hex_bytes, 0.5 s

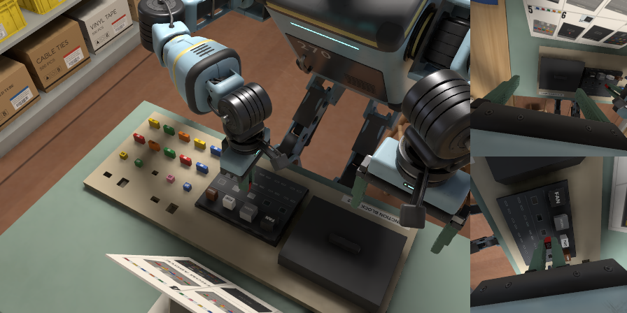R 0 722 541, 0 100 0, -52 0 -85, 12. L 210 533 327, 0 100 0, -79 0 61, 110. Camera 819, -2 76 64, 100 3 0

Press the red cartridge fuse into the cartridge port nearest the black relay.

B8F77193B800800800FF48007FF800800800800000
